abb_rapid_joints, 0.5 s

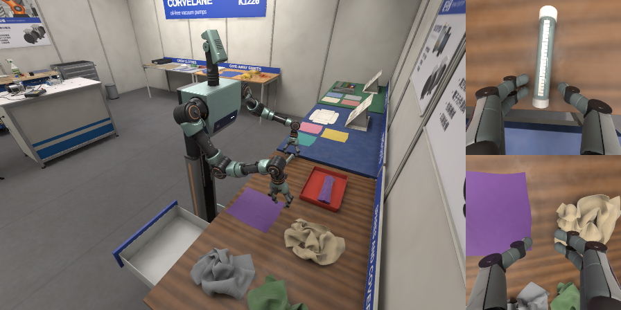R joints 22 -9 96 -1 -109 2, 548 -155 958, 15 14 -98, 99 -1 15, 34, tips 0 -26 145, 12 25 146, -12 25 146. L joints -7 50 80 71 -75 -15, 392 474 827, 8 -31 -95, -99 3 -9, 45, tips 0 32 146, 12 -31 147, -12 -31 146. Torso joints 799. Base. Camera 751 -890 1716, -46 70 -55, 84 54 -2
T_ROB_R: MoveAbsJ [22.4,-8.9,95.5,-0.9,-109.0,2.2], vmax, fine, tool0;
T_ROB_R: g_MoveTo 34.0;
T_ROB_R: Set_thumb [0.0,-26.2,145.5];
T_ROB_R: Set_index [11.5,24.8,146.4];
T_ROB_R: Set_middle [-11.5,24.8,146.4];
T_ROB_L: MoveAbsJ [-7.2,50.0,80.3,70.8,-75.1,-15.2], vmax, fine, tool0;
T_ROB_L: g_MoveTo 45.5;
T_ROB_L: Set_thumb [0.0,31.7,145.5];
T_ROB_L: Set_index [11.5,-30.8,147.0];
T_ROB_L: Set_middle [-11.5,-31.0,146.3];
Set_torso [799.4];
Set_base [0.0,0.0,0.0];

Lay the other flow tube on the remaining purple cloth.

T_ROB_R: g_MoveTo 34.1;
T_ROB_R: Set_thumb [0.0,-26.5,145.7];
T_ROB_R: Set_index [11.5,24.4,146.3];
T_ROB_R: Set_middle [-11.5,24.4,146.3];
T_ROB_L: MoveAbsJ [-6.7,48.9,79.5,69.7,-75.1,-15.7], vmax, fine, tool0;
T_ROB_L: g_MoveTo 40.0;
T_ROB_L: Set_thumb [0.0,27.7,145.5];
T_ROB_L: Set_index [11.5,-25.8,147.0];
T_ROB_L: Set_middle [-11.5,-27.0,146.3];
Set_base [-0.1,0.1,0.0];
